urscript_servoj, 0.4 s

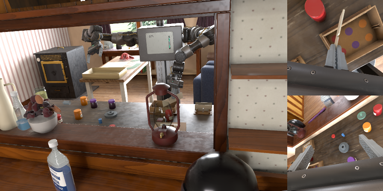R joints 42 98 -15 143 -60 -11 -20, 446 -427 391, 80 14 -58, -12 -91 -39, 110. L joints 100 25 -122 115 -49 -17 -51, 508 134 113, 25 -20 -95, -72 -70 -4, 2. Torso joints 868. Camera 2031 355 753, -89 -25 -37, -23 97 -10
servoj([0.7354, 1.7041, -0.2636, 2.4891, -1.0557, -0.1867, -0.3433]) # right
rq_move(0) # right
servoj([1.7448, 0.4304, -2.1238, 2.0036, -0.8483, -0.2891, -0.8987]) # left
rq_move(250) # left
set_torso([0.868])

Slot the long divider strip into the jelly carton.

servoj([1.7320, 0.4040, -2.1126, 1.9429, -0.7927, -0.1603, -1.2355]) # left
rq_move(254) # left
